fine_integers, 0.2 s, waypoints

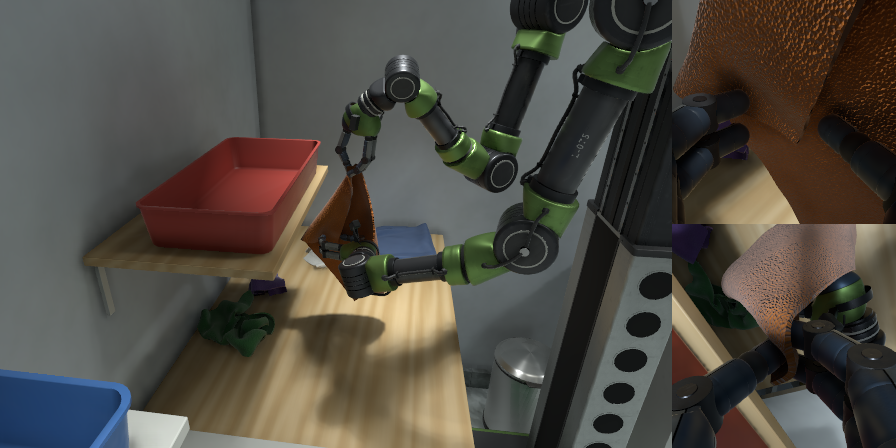R 493 -71 467, 17 0 -99, -92 35 -16, 0, tips 0 -4 145, 12 2 146, -12 2 146. L 539 -102 262, 62 -77 -14, -78 -62 -1, 42, tips 0 30 145, 12 -29 147, -12 -29 147. Base. Camera 390 936 806, 13 -89 -43, -99 -14 0
49336,-7067,46745,-17034,24656,-1466,0,0,-445,14461,1151,215,14623,-1152,236,14649,53899,-10203,26185,18172,-8849,15867,4176,0,2988,14538,1152,-2905,14695,-1151,-2892,14681,0,0,0

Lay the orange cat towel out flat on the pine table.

49326,-7054,46765,-17064,24645,-1482,0,0,2685,12275,1151,-2191,13078,-1151,-2320,13041,53868,-10371,26240,18768,-8180,16349,4160,0,2943,14534,1152,-2918,14690,-1151,-2852,14675,-17,5,6
